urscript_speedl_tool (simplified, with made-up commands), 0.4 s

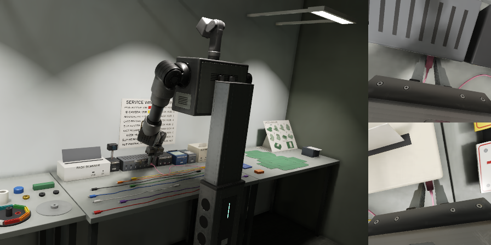R 276 632 2238, -19 95 24, 79 0 62, 22. L -155 631 1950, -19 95 24, 79 0 62, 22. Base. Camera 1436, 2 17 98, 99 -10 0

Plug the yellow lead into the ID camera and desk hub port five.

right: speedl(in_tool([-0.002, -0.004, -0.024, 0.00, 0.00, 0.00]), a=5)
right: rq_move(204)
left: speedl(in_tool([-0.002, -0.009, -0.024, 0.00, 0.00, 0.00]), a=5)
left: rq_move(204)
set_base([0.000, 0.000, 0.000])
